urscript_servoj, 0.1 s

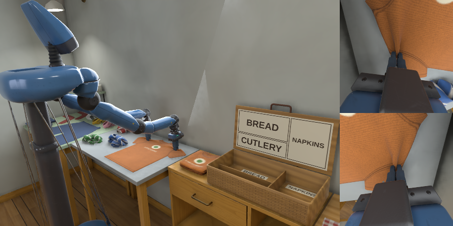R joints 0 45 44 0 -89 -90, 680 -217 814, 0 0 -100, 100 -1 0, 7. L joints -11 49 37 0 -85 -80, 682 102 814, 1 0 -100, -100 1 -1, 6. Torso joints 643. Base. Camera -470 -1396 1547, 66 70 -27, 71 -70 -7
servoj([0.0009, 0.7873, 0.7712, -0.0019, -1.5556, -1.5660]) # right
rq_move(237) # right
servoj([-0.1862, 0.8564, 0.6384, 0.0001, -1.4892, -1.3918]) # left
rq_move(238) # left
set_torso([0.643])
set_base([0.000, 0.000, 0.0000])

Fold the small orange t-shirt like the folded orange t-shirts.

servoj([0.0010, 0.7917, 0.7505, -0.0018, -1.5395, -1.5661]) # right
rq_move(250) # right
servoj([-0.1831, 0.8730, 0.5932, 0.0044, -1.4685, -1.3953]) # left
rq_move(252) # left
set_base([0.000, 0.000, 0.0003])
